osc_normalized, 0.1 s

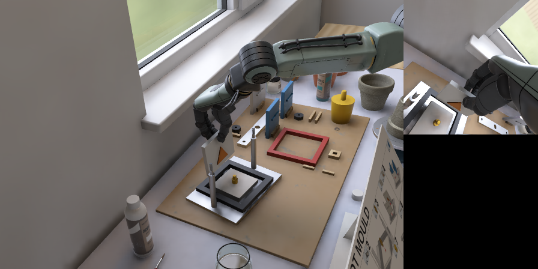R 673 243 916, -1 -13 -99, 97 -25 3, 6, tips 20 43 148, 31 68 149, 8 68 149, -14 52 68. Camera 320 1020 1478, 38 -75 -55, -91 -41 -7

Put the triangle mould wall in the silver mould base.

[0.005, 0.007, -0.038, 0.000, 0.000, 0.000, 1.00, 0.000, 0.000, 0.000, 0.000, 0.000, 0.000, 0.000, 0.000, 0.000, 0.000, 0.000, 0.000]
